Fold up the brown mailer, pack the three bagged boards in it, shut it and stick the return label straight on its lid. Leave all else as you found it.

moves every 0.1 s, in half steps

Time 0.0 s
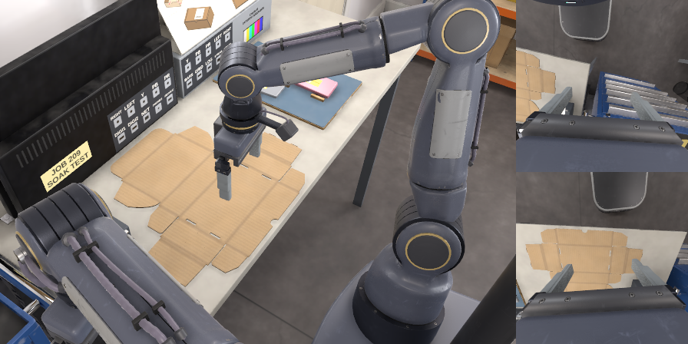C547 R494672411500600500458500409110e569591410 L454656325500600500457500410110e509589270

R503498499 L503498499
R503494499 L503494499
R502480501e500482500 L503482499e500482500
R502464501e497464501 L503464499e499464502
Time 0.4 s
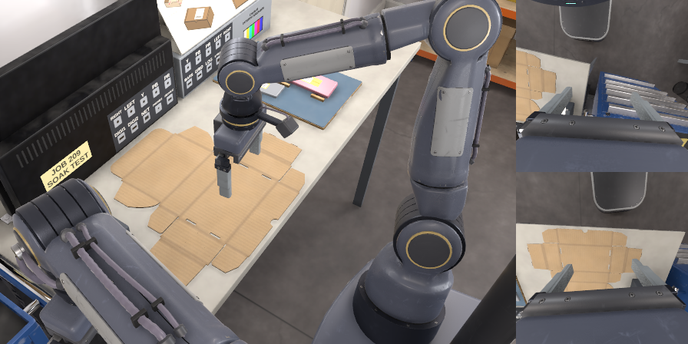C547 R494669411500600500458500409110e569590410 L454653325500600500457500410110e509588270

R503452499e500454500 L502450501e499454502
R503450499e500456500 L502448501e500458500
R501452498e500458500 L501452498e500458500
R501454498e500458500 L501456498e500458500
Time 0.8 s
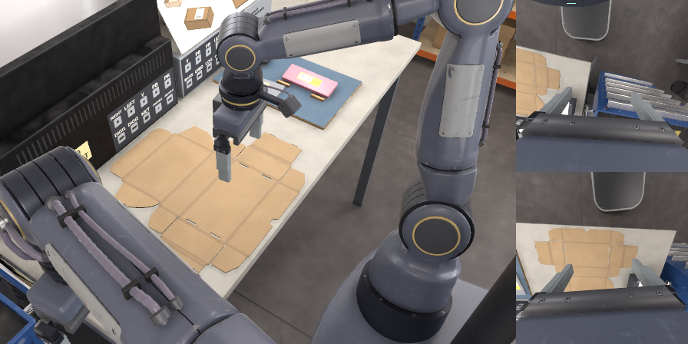C547 R494659411500600500458500409110e569580410 L454643325500600500457500410110e509578270

R503456499e500458500 L503456499e500458500
R502460501e497458501 L503460499e498458499
R503472499e495460502 L503472499e497460501
hold
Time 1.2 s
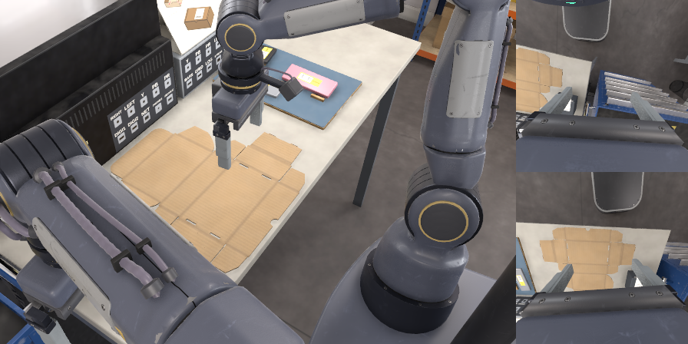C547 R494651411500600500458500409110e569571410 L454636325500600500457500410110e509570270

hold
hold
hold
L503496499
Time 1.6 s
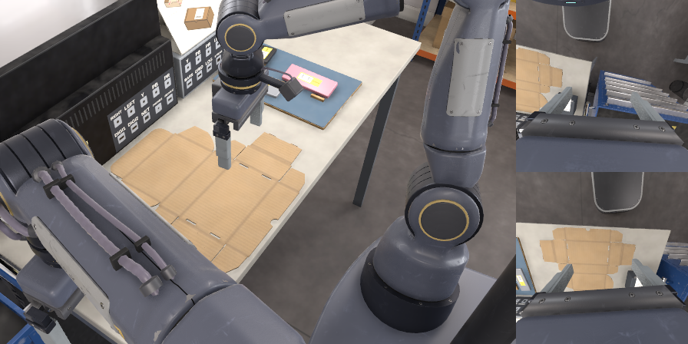C547 R494652411500600500458500409110e569570410 L454636325500600500457500410110e509569270

B500499500
B497493498
R502498501 B493484495
B488472492
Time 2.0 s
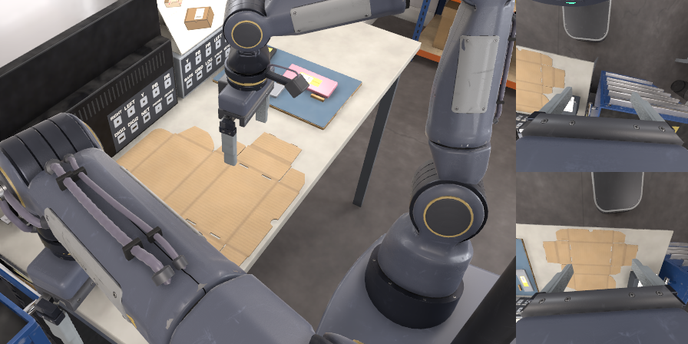C547 R498652415500600500457500410110e572570412 L457636329500600500457500410110e511569272

B484462489
B480453486
B478448484
B475442483
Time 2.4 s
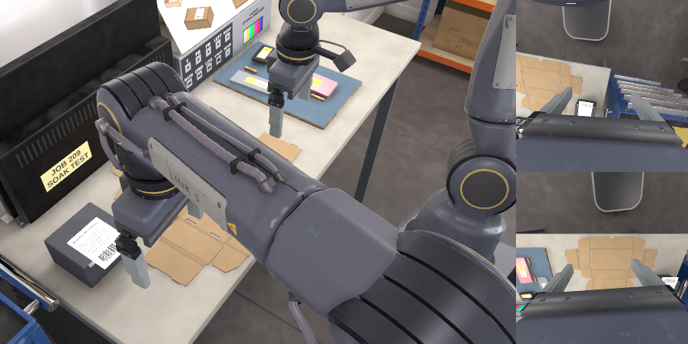C547 R519652433500600500453500412110e591570426 L475636349500600500453500412110e525569288

B475441483
B474440483
B475443483
B477447484
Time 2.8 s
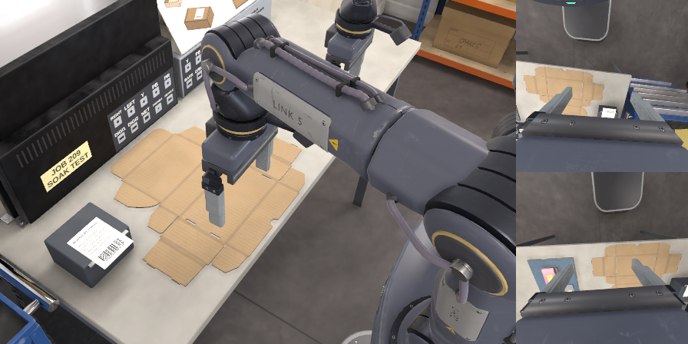C547 R545652453500600500448500414110e617570442 L497636372500600500448500414110e543569308

B480453486
B484462489
B489472492
B493482494
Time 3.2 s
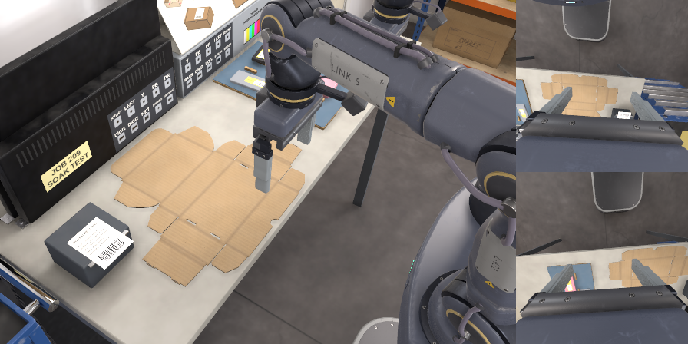C547 R562652465500600500446500416110e634570453 L511636385500600500446500416110e557569322

hold
hold
hold
hold
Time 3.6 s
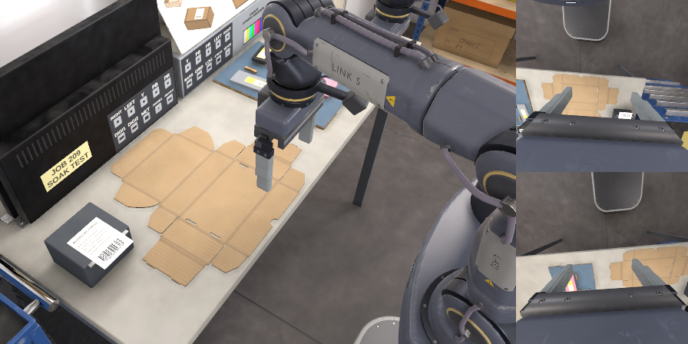C547 R562652465500600500446500416110e636570454 L511636385500600500445500416110e558569323

hold
hold
hold
R495504496500504500493 L499506496501500504490
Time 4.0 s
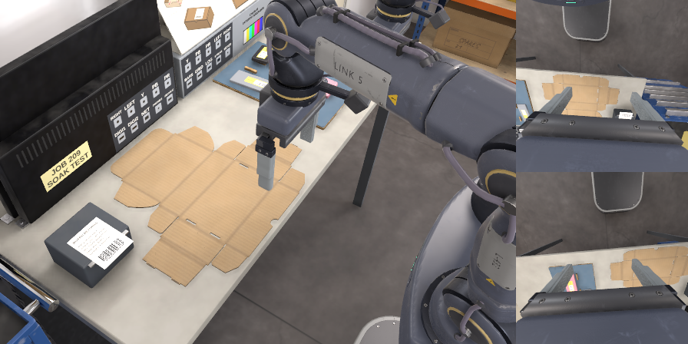C547 R562652465500600500446500416110e637570454 L512636386500600500445500416110e558569323

R459526483496524499500 L488546479500500519500
R421548472492544499486 L477588462500502536480
R402562465490554499500 L471608456503504539500
R401564462488556498487 L474612455504508537469
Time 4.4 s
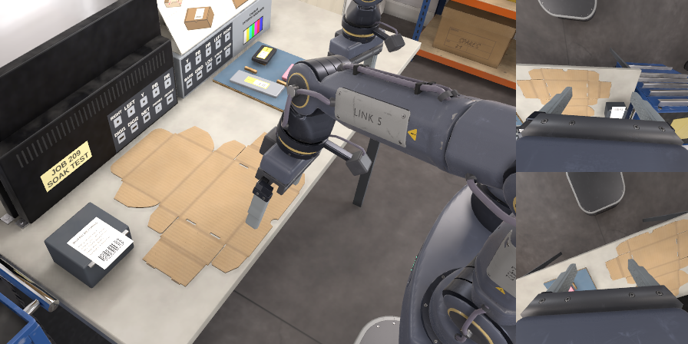C547 R545663460501600494421497438090e620574458 L506655378476597501445487417110e562569318

R403560463488556498500 L477608458507508528500
R400562464490556499493 L481610459510508520460
R398562466489556500500 L486614467514508509460
R398562466489558500493 L495618477519510500460
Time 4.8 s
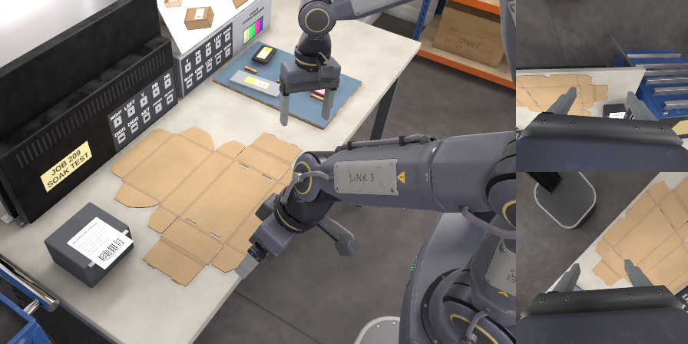C547 R524676452498599485403495476077e598583458 L502680371466593511442488420087e559569320

R400562466489556500500 L508616496526510492464
R400562464490556499493 L519616511533510486470
R411554470490550499500 L525594526534508482500
R424544475491542501500 L528568535536506483500
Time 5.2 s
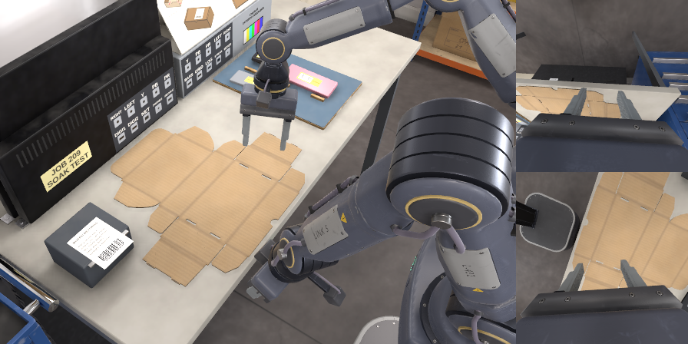C547 R503689446494598480401497514069e580596454 L506702374477591534437512424051e541576328

R430540475493540502493 L530554541538504484486
R423546472492546499500 L536548549545502480500
R415558472490550499500 L535540555551498476496e417614400
R427572478494540500500 L532528554554492475500e435628392
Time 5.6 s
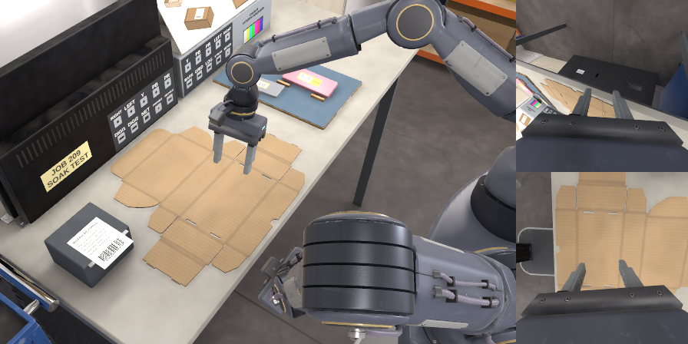C547 R486700440488597477411500546062e567610449 L513712384491578563441547434039e522594313

R448580484496528501500 L532520552554488473496e450638397
R473556492497514501500 L530514547555486471500e464640411
R492520499499504502497 L525512543553484470497e474638436
R501500503499500502497 L524512538551482469500e481630453
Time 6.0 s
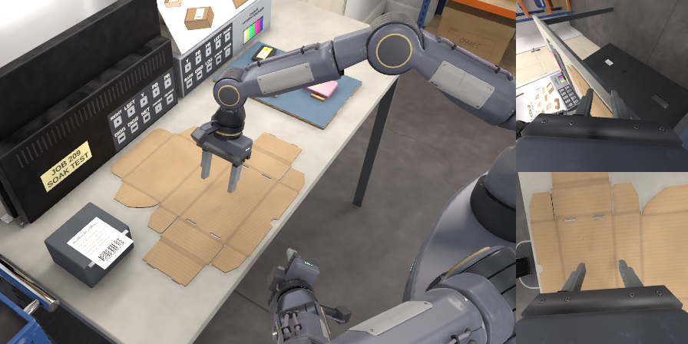C547 R480710439486596477416501554062e561622446 L518715393496552585459577451032e514623295

R504498501499500502497 L521512535549480469497e489630466
R504498501499500502497 L518510532549478471500e497630471
L515508529549478471497e509632476
L514508526549476471500e519636483
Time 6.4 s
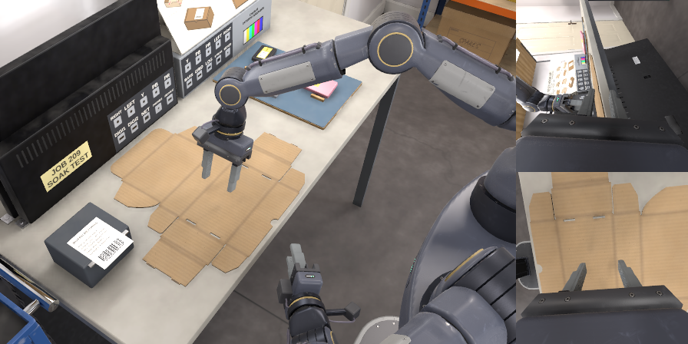C547 R481710439485596477416500554059e561621447 L522718400488515598489598484026e513651288

L512508526546474472500
L506504530528482482500
L498502535
L497498527502500501500
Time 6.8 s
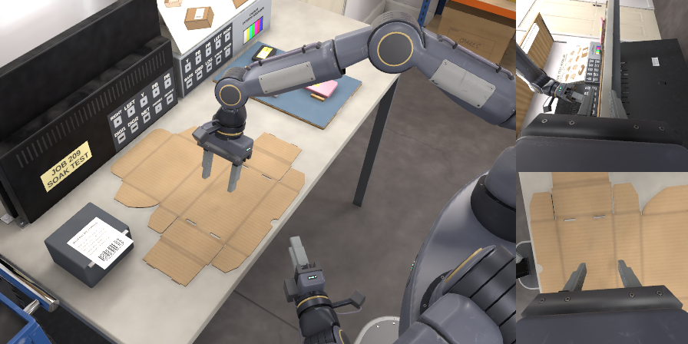C547 R481710439485596477416500554059e561621447 L522719407479500598500600500026e516671289

hold
hold
hold
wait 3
R504496501 L504496501
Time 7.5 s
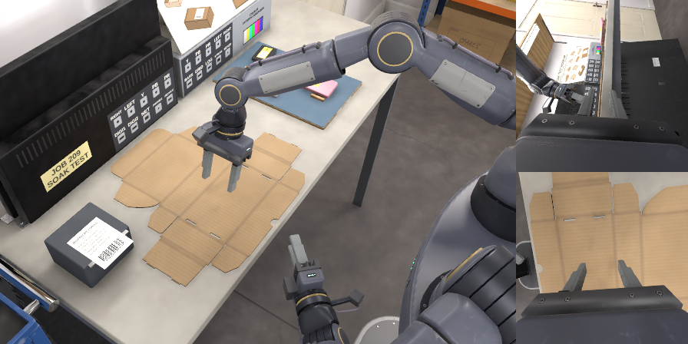C547 R481710439485596477416500554059e561621447 L522719407479500598500600500026e516672290

hold
hold
hold
R504510499
R504532501
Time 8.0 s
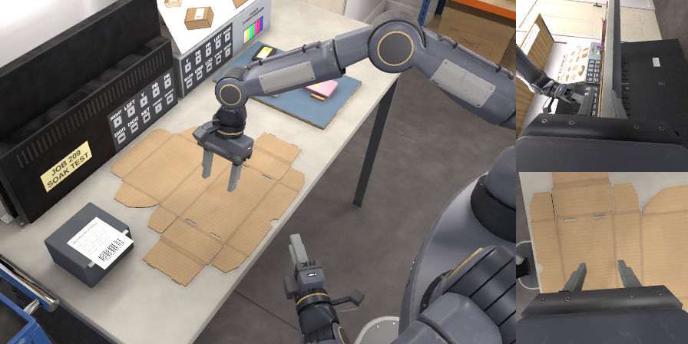C547 R481711439485596477416500554059e561621447 L522718407479500598500600500026e516672290

R504544501
R502538501
R503522499
R502512501
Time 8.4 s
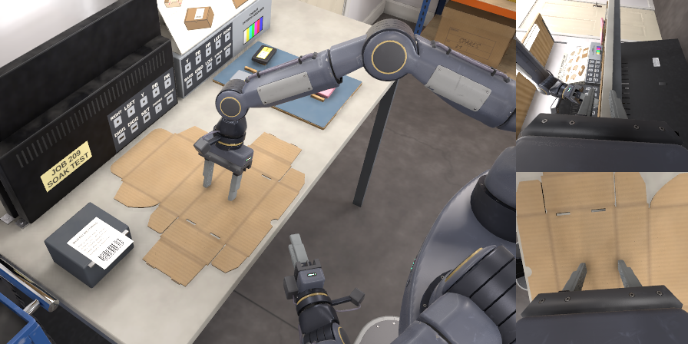C547 R481718439485596477416500554059e560625447 L522718407479500598500600500026e516672290

hold
hold
R510508495
R524508485
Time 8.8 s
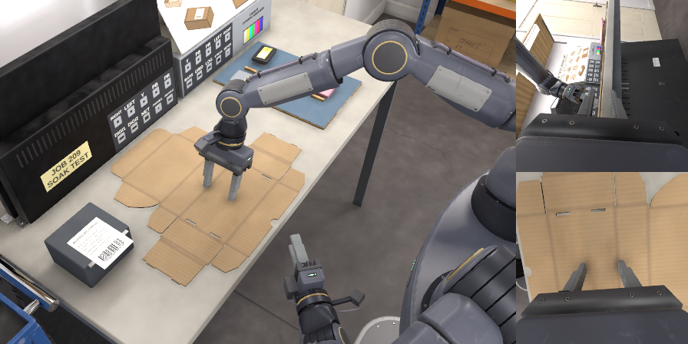C547 R481718439485596477416500554059e560625447 L522718407479500598500600500026e516672290

R540508476
R549508471501500498500
R549508471
R546508472
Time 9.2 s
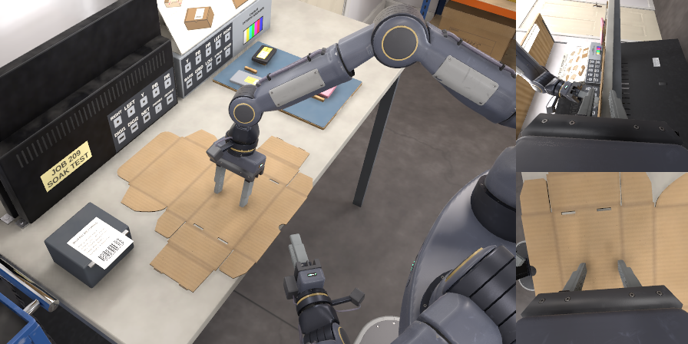C547 R487718435485596477416500555059e563617447 L522718407479500598500600501026e516672290

R545506474
R546508472
R538508476500500500500
R526508486
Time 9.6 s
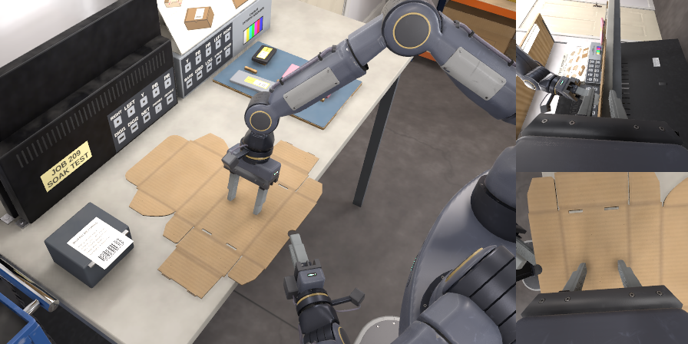C547 R496718429485596477416500555059e565611446 L522718407479500598500600501026e516672290

hold
hold
R516460504491502507490 L497500520497502501500
R526412511484506515478 L492502540497504501500
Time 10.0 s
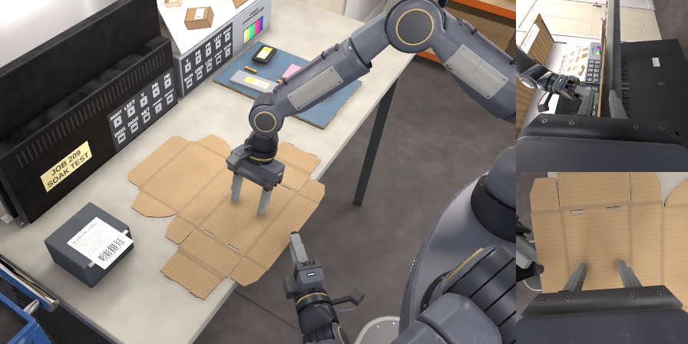C547 R498715429483595475417500555059e567608447 L522719409480500598500600500026e515672291

R525382520480508520500 L493500550500504500500
R531386520478508520472 L495500545500502500474
R549404524476510521500 L497498527
R568424529472510524493 L501498509
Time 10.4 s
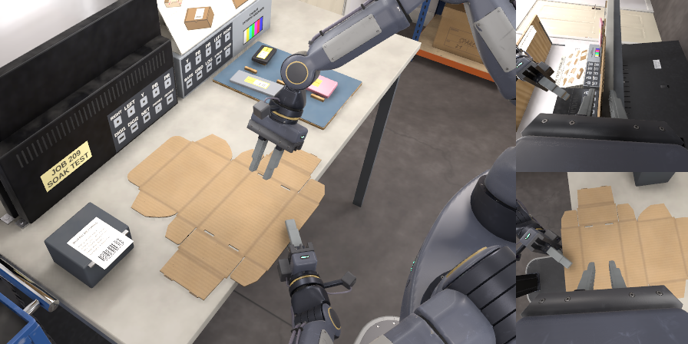C547 R505692433467586462421496561026e586593460 L520719418482500598500600500026e512675298

R587458531472510526500
R597486532472510526493
R604500535472510524500e620530598
R604502535472510524496e620536581 L502496501
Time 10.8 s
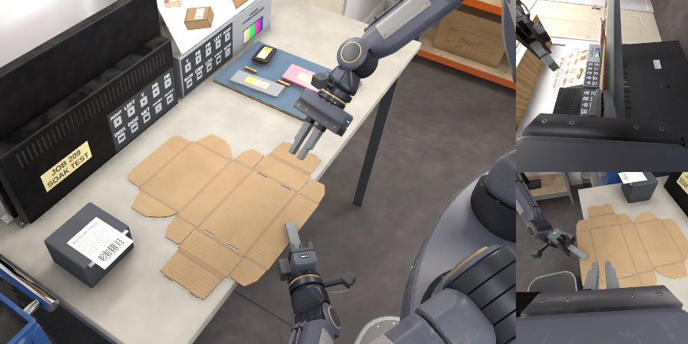C547 R525687440448569450427495568012e612594481 L520719418482500598500600500003e512675298

R605502533472510526500e619540566 L504474499
R607506534472510526495e625554562 L509448499
R596524534471510528500e621586565 L517434500500498500500
R584544532468512529500 L523432500
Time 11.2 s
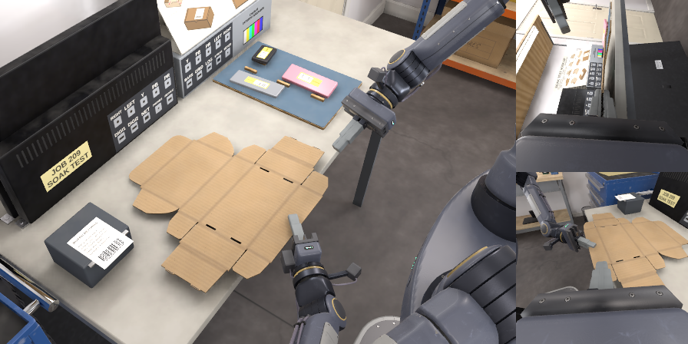C547 R546689447433547442433496574000e639606495 L522710418481501598500600499002e512670295

R562570529468512529500 L525432501
R539584520472510526500 L528436499
R519564511481506517500 L528458499502498501500
L526482499
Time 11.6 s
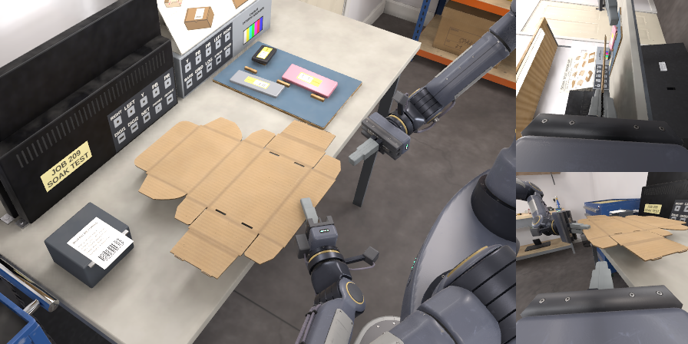C547 R556704452422521441440500580000e654636503 L527698418480501598500600499002e511665295

L518496498
L511500498
R501500498 L509500499
hold
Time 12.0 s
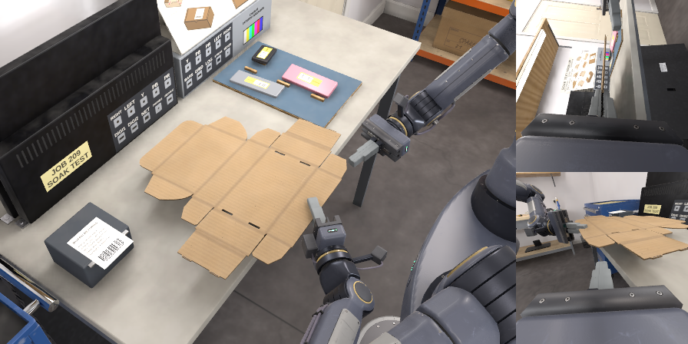C547 R556704452422521441440500580000e654636504 L530697418480501598500600499002e511667295

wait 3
L501498498
R501500496
L501498498501500503500
hold
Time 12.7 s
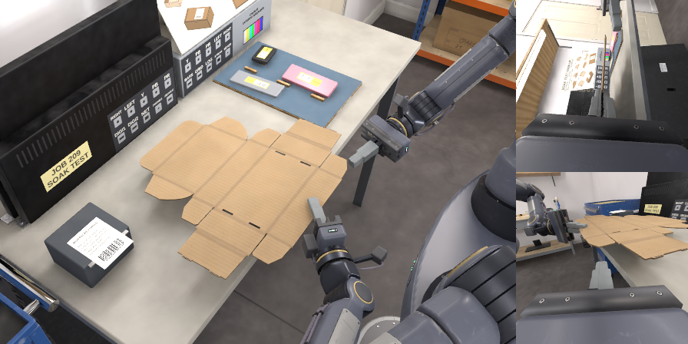C547 R556704451422521441440500580000e653636504 L530697418480500598500600500002e511667295

hold
R470492472499502502500
R442482449500500500500
R457464461503496497500
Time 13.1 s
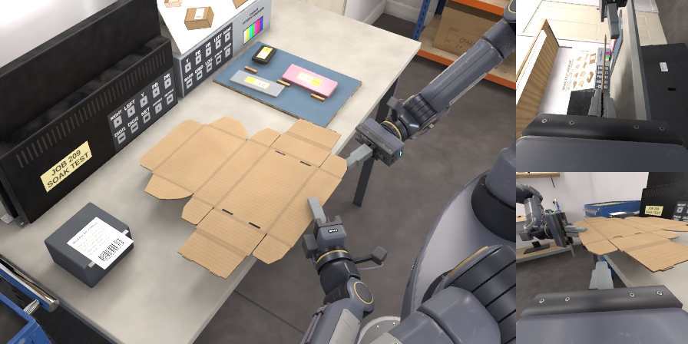C547 R549703446422521441440500580000e650640505 L530697418480500598500600500002e511667295

R485446484507492492500
R499444491510488491500 L503498497
R493448485510486489500
R484460473508486488500
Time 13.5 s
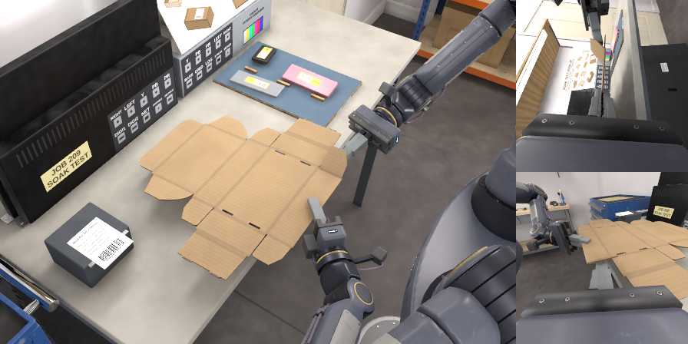C547 R546692443428530437434500575000e642622502 L530697417479500598500600500002e511667295

R479468463510488491500
R475482457510488491500
R474494455510488491500
R476506462510490491500
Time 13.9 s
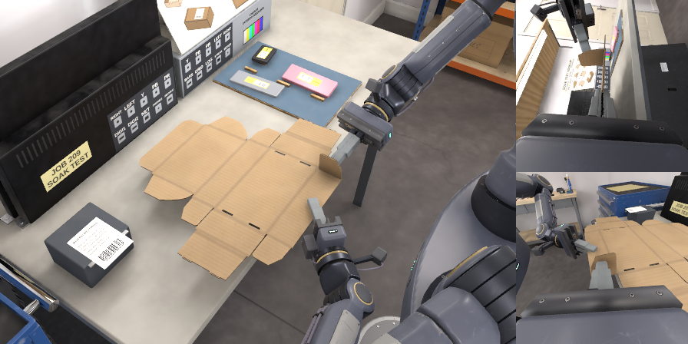C547 R541688435437540433427500568000e630612497 L530697417479500598500600500002e511667295

R483514471512490491500
R487520476512490491500
R490524480509490493500
R494520487506494496500
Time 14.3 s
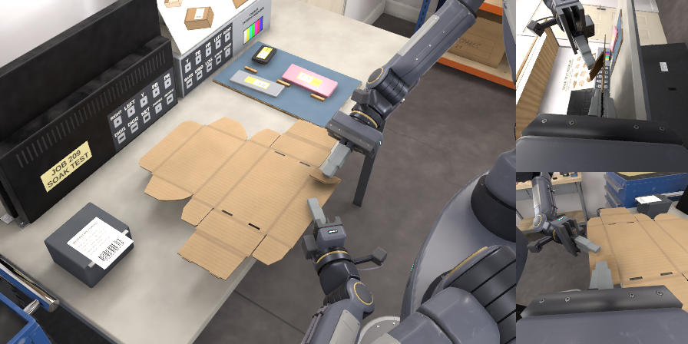C547 R537692429445549432422500563000e619608494 L530697417479500598500600500002e511667295

R496516492
hold
R497500503
R477486524
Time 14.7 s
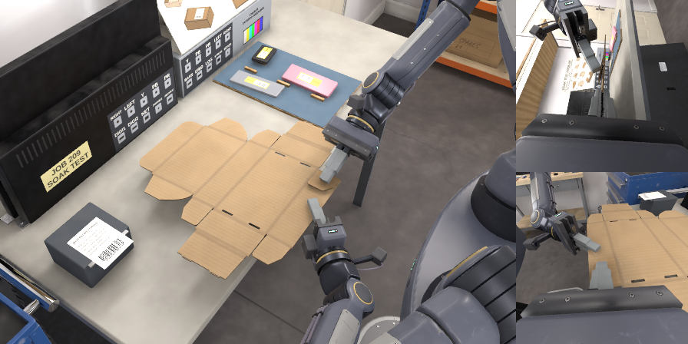C547 R537694428446550432421500562000e617610494 L530698417480501598499600499002e511666295

R452472545498500499540
R442458562487504493540
R449452567475508487540
R470460561464512483540
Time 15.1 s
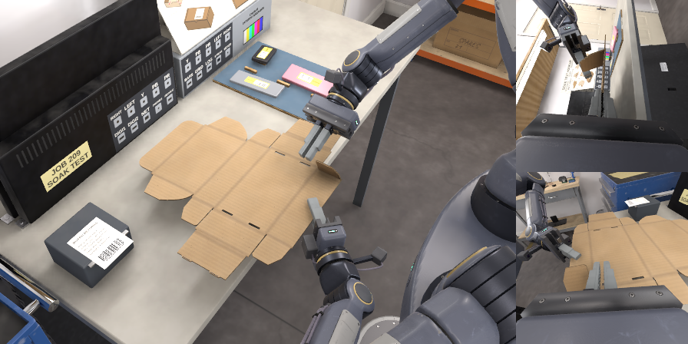C547 R525686441447546429423510564013e612605490 L530697417480500598500600500002e511667295

R490476552456514480540
R498484548454514479540
R498484546454514479540e506538524
R498482548452516479540
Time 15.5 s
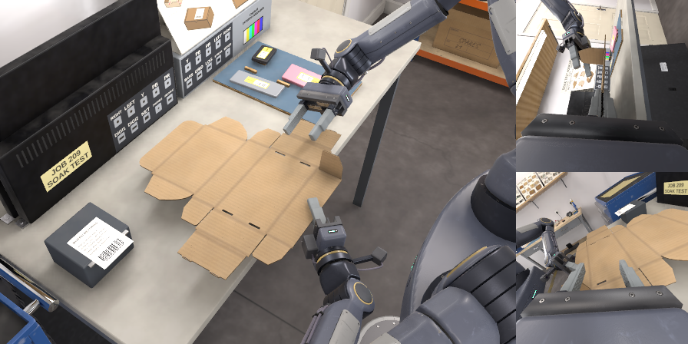C547 R524682450445531422432538563064e613611493 L530697417480500598500600500002e511667295

R498484548452516479539
R496486547452514479500
R491490548454514479500
R484498556458514481500
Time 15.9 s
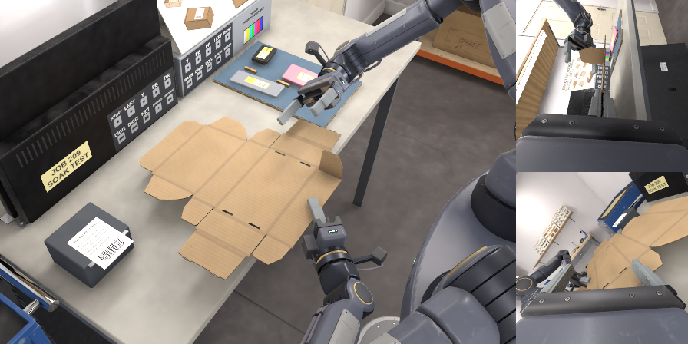C547 R522679462439510421450572548110e613619497 L530697417480500598500600500002e511667295

R473508565461512484500
R456524576465510485500
R440540578471510487500
R430546566472510488500
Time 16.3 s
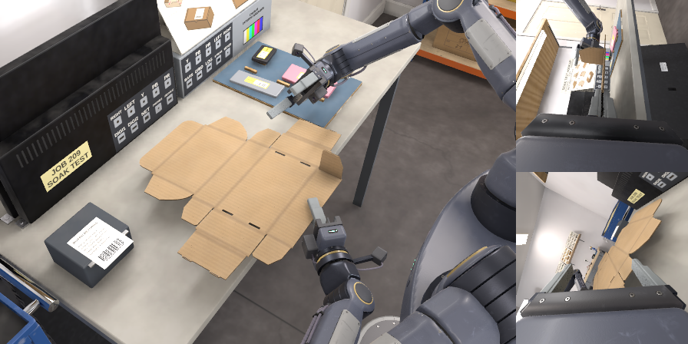C547 R513684479434497425462587530110e606634499 L530697417480500598500600500002e511667295

R426542541474508489500
R427526484484506492500
R434510430
R438498401
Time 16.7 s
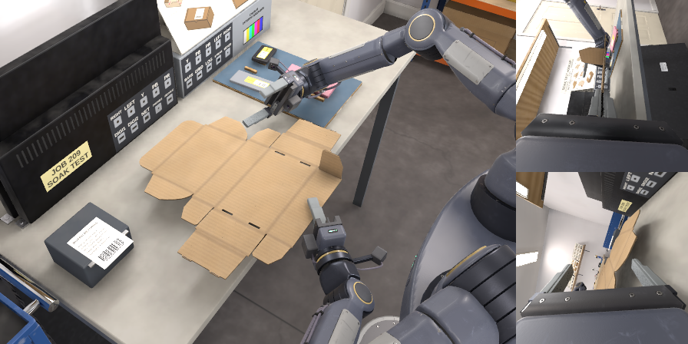C547 R499691480431492428468593520110e595647495 L530697418480500598500600500002e511667295

R446498406
R468498442
R489498477
R503498499
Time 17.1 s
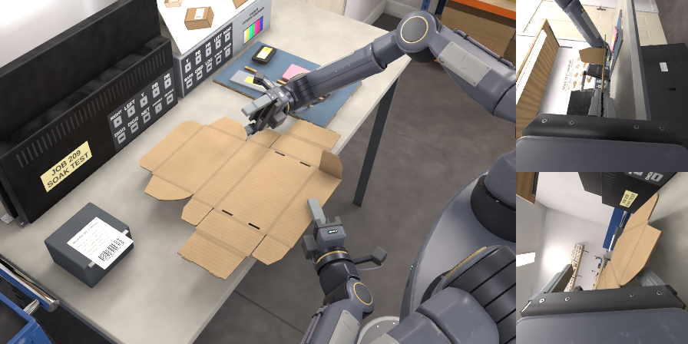C547 R490691464430492429469593520110e590646492 L530697417480500598500600500002e511667295

hold
R504496499 L500498500499500497500
R504482499504500506500 L500500500489498483500
R505468498507498509500 L502504501478498467500
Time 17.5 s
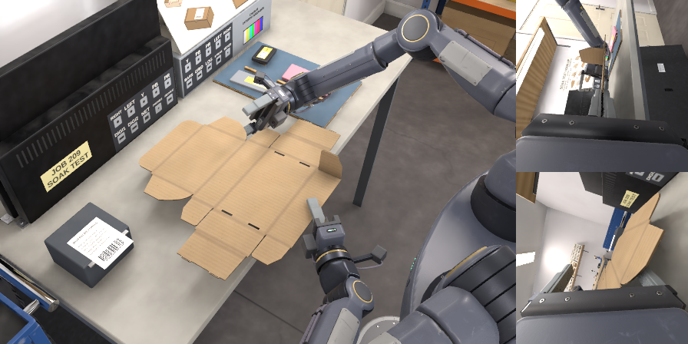C547 R490689464430492429467592521110e591645492 L530697417479504598505600497002e510665295

R508476496509496512500 L502506501472500458500
R508494496509496512500 L499506502471500456500
R508504496509496512500 L497506503469502455500
R508504494509496512500 L495508502467502454500
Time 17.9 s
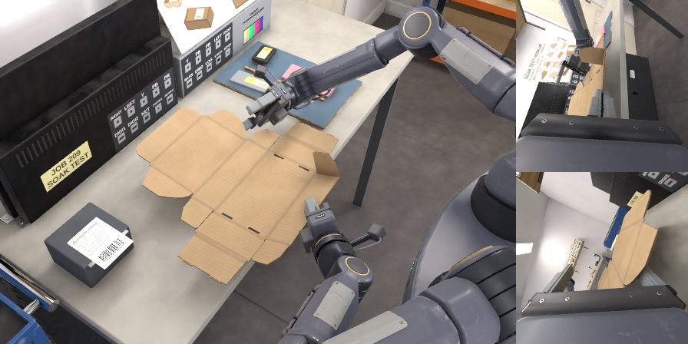C547 R491687464433491426460588527110e591645493 L529699418484530594535591477003e506646301

R509504493509496512500 L495508502470500453500
R511506493509498512500 L496508505471500456500
R511506493510498512500 L494510506469500455500
R511506493509496512500 L492512506469500455500
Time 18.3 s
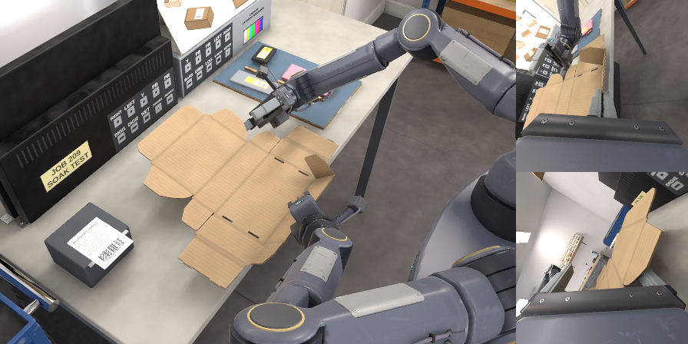C547 R493689463435491425452582532110e591646493 L528701419499553585562567459003e506625309

R511506493509496512500 L490512505471500456500
R512506491510496512500 L490512505471500458500
R513506492510496512500 L491514507471500458500
R513508494509496510500 L491514507471498458500
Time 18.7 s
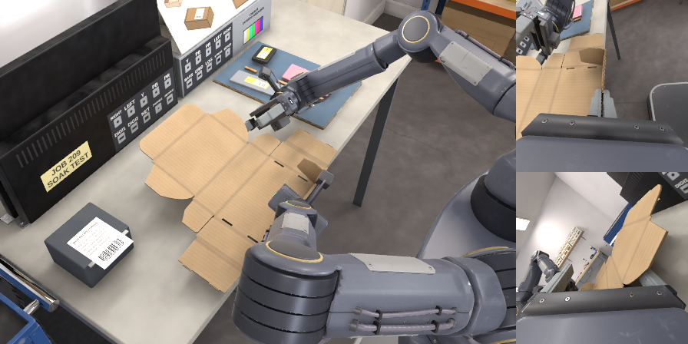C547 R494691461437491423445575536110e591647493 L526703420516565574577539449003e508613320

R513508492509498510500 L489516507471498456500
R514506490512496513500 L489516507474498461500
R520502486523490519500 L492518506482498474500
R524496479532484524500 L496520505493496491500
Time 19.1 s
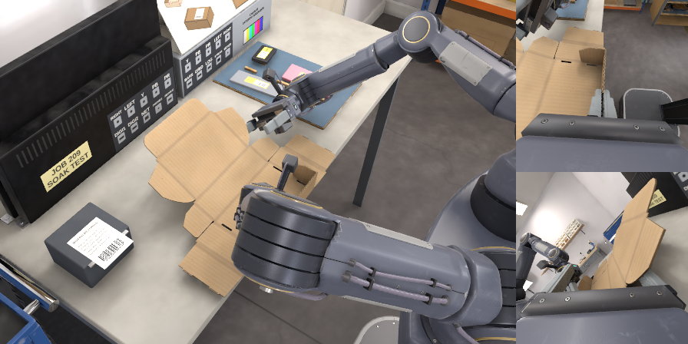C547 R497693460441494419436564542110e592647493 L523707422537571560584503446003e507610332

R523492476537478526500 L494516506497492497500
R521492478538476524500 L490506511496488499500
R517494481540474525500 L485502518496486499500
R516500485540474525496 L485502518498484499500
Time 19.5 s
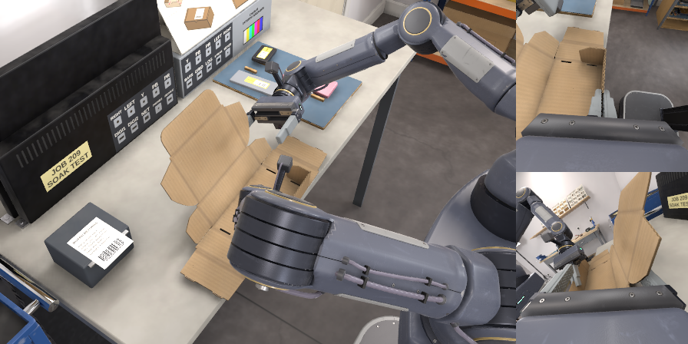C547 R502692455455509411419538545110e590640491 L521709425533571562588501452003e506611333

R514508486541476527500 L483502519499484502500
R510516489537478526490 L484502520499484502500
R508522494534482523500 L484500520500486500500
R505528498531484520496 L486500516500488500500
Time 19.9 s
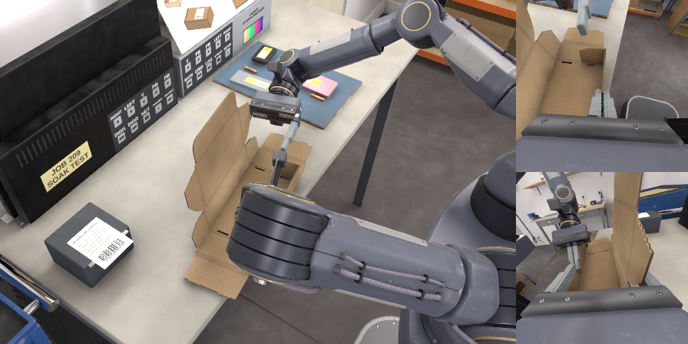C547 R503695454466528410408509538100e587635488 L517710429526571566593501462002e506612335

R501532498519490513500 L489500513499490502500
R498534499508494507500 L492502510499492502500
R500530500502496501500
R500524500
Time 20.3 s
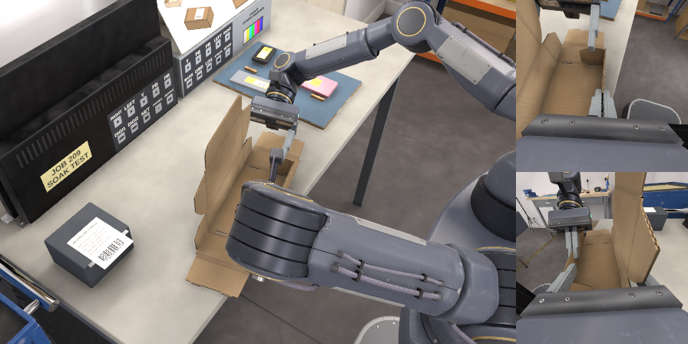C547 R503701454469534411406499533097e584638487 L516710431523571567594501466002e505613337

R501514498
R503506499
hold
hold
